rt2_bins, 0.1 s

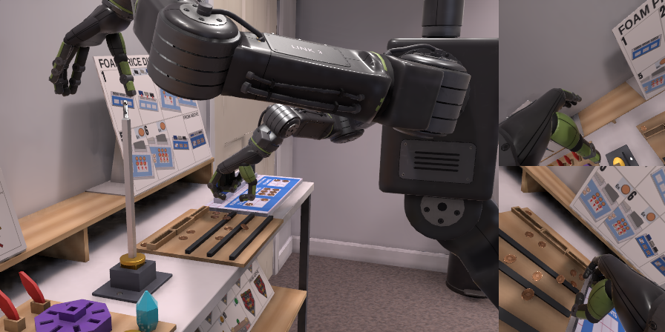R 442 -135 43, 2 0 -100, 100 7 2, 17, tips 17 25 106, 17 70 108, 7 43 74, -10 40 66, -21 39 59. L 563 190 324, 0 0 -100, -100 0 0, 96, tips 15 12 123, 21 -106 124, 4 -106 125, -13 -107 122, -28 -104 102. Base. Camera 45 958 395, 30 -93 -22, -95 -31 1

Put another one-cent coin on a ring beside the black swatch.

0 128 134 123 126 128 122 208 128 128 128 128 128 128 128 128 128 128 128 128 128 128 128 128 129 128 128 128 128 0 128 128 128 128 128 128 128 128 128 128 128 128 128 128 128 128 128 128
